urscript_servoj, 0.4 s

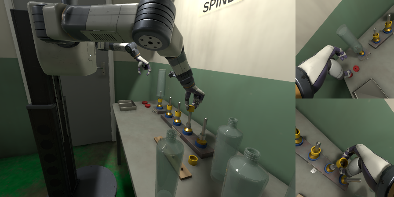R joints 90 31 -115 86 58 -37 56, 652 -107 914, 2 1 -100, 93 36 2, 31, tips 15 22 124, 24 68 125, 6 67 125, -10 43 56, -22 41 51. L joints 85 89 -89 134 58 -62 52, 440 340 1033, 0 0 -100, -100 0 0, 44, tips 16 -17 124, 24 -76 125, 6 -77 125, -10 -40 66, -21 -39 59. Torso joints 749. Base. Camera 304 -748 1166, 15 94 -30, 99 -15 4
servoj([1.5704, 0.5416, -2.0041, 1.4978, 1.0050, -0.6452, 0.9716]) # right
rq_move(174) # right
set_thumb([0.015, 0.022, 0.124]) # right
set_index([0.024, 0.068, 0.125]) # right
set_middle([0.006, 0.067, 0.125]) # right
set_ring([-0.010, 0.043, 0.056]) # right
set_little([-0.022, 0.041, 0.051]) # right
servoj([1.4783, 1.5593, -1.5576, 2.3348, 1.0167, -1.0767, 0.9152]) # left
rq_move(137) # left
set_thumb([0.016, -0.017, 0.124]) # left
set_index([0.024, -0.076, 0.125]) # left
set_middle([0.006, -0.077, 0.125]) # left
set_ring([-0.010, -0.040, 0.066]) # left
set_little([-0.021, -0.039, 0.059]) # left
set_torso([0.749])
set_base([0.000, 0.000, 0.0000])

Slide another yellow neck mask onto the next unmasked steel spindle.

servoj([1.4849, 0.5065, -2.0254, 1.4250, 0.9146, -0.5834, 1.0278]) # right
rq_move(212) # right
set_thumb([0.017, 0.039, 0.121]) # right
set_index([0.022, 0.058, 0.123]) # right
set_middle([0.006, 0.059, 0.122]) # right
servoj([1.4803, 1.5598, -1.5557, 2.3359, 1.0197, -1.0791, 0.9141]) # left
set_thumb([0.015, -0.017, 0.124]) # left
set_little([-0.021, -0.039, 0.060]) # left
set_torso([0.748])
set_base([0.000, 0.000, 0.0001])
